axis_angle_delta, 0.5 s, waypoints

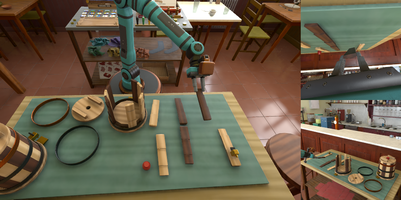R 397 583 113, 77 35 -54, -48 87 -13, 36. Base. Camera 1002 485 661, -62 -18 -76, -32 95 3

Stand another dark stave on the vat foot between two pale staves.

position: 13.0 -8.8 8.5; rotation: -0.67 0.71 0.22 38.3; gripper: 0.0
base: 0.0 0.0 0.0
